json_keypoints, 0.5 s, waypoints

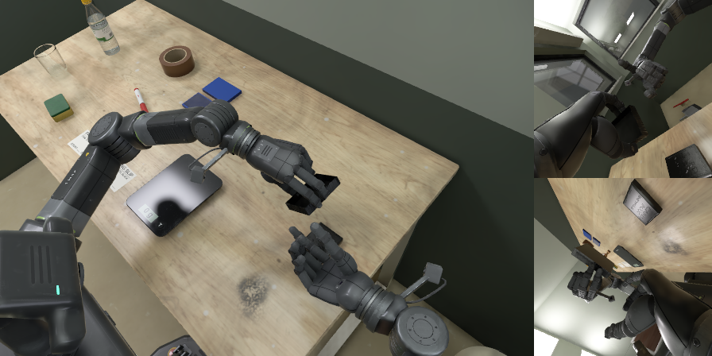R 443 -158 249, 0 84 54, 0 54 -84, 57, tips 17 -4 125, 21 95 125, 5 43 114, -11 45 115, -20 38 94. L 522 -97 210, 26 -53 -81, 0 83 -55, 58, tips 15 -7 125, 24 -80 125, 6 -80 125, -10 -43 56, -22 -42 51. Camera 242 -351 799, 36 47 -81, 69 -71 -11
{"right": {"points": [443.5, -259.4, 184.5, 443.3, -179.3, 281.9, 443.1, -137.5, 216.7], "thumb": [17.2, -3.7, 124.6], "index": [21.0, 94.7, 125.3], "middle": [4.7, 42.7, 113.9], "ring": [-11.1, 45.2, 114.5], "little": [-20.2, 38.2, 94.0]}, "left": {"points": [491.0, -33.5, 306.6, 521.7, -64.6, 188.1, 522.0, -130.1, 231.3], "thumb": [15.3, -6.8, 124.7], "index": [23.8, -80.1, 125.1], "middle": [5.9, -80.2, 125.0], "ring": [-10.0, -43.0, 55.9], "little": [-22.1, -41.6, 50.8]}}

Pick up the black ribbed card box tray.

{"right": {"points": [442.9, -250.1, 190.0, 442.8, -169.9, 287.3, 442.6, -128.3, 222.5], "thumb": [17.3, -3.6, 124.6], "index": [21.1, 94.7, 126.0], "middle": [4.8, 42.4, 113.8], "ring": [-11.2, 45.4, 115.0], "little": [-19.7, 38.9, 94.2]}, "left": {"points": [406.4, 13.1, 351.2, 436.5, -60.9, 256.2, 436.4, -99.0, 307.2], "thumb": [16.1, -20.7, 124.4], "index": [23.4, -74.1, 124.5], "middle": [5.6, -74.1, 123.9], "ring": [-10.1, -43.3, 55.8], "little": [-21.8, -41.6, 50.7]}}
